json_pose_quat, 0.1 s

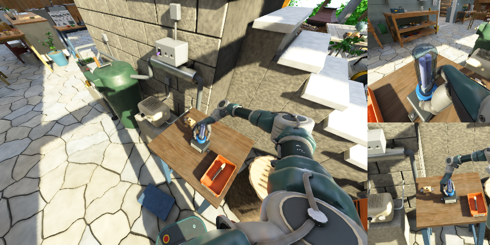R 487 -259 81, -49 31 -81, 54 84 -1, 50, tips 15 12 124, 25 76 126, 6 78 125, -10 43 56, -22 42 51. Base. Camera 129 -31 688, 63 -21 -75, -32 -95 0
{"arm": {"position": [0.487, -0.259, 0.081], "rotation": [0.294, -0.270, -0.913, -0.081], "gripper": 0.050, "thumb": [0.015, 0.012, 0.124], "index": [0.025, 0.076, 0.126], "middle": [0.006, 0.078, 0.125], "ring": [-0.010, 0.043, 0.056], "little": [-0.022, 0.042, 0.051]}, "base": [0.000, 0.000, 0.000]}

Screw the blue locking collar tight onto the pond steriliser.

{"arm": {"position": [0.488, -0.261, 0.084], "rotation": [0.271, -0.430, -0.850, -0.138], "gripper": 0.035, "thumb": [0.017, 0.048, 0.115], "index": [0.022, 0.055, 0.121], "middle": [0.005, 0.059, 0.120], "ring": [-0.011, 0.042, 0.056]}}
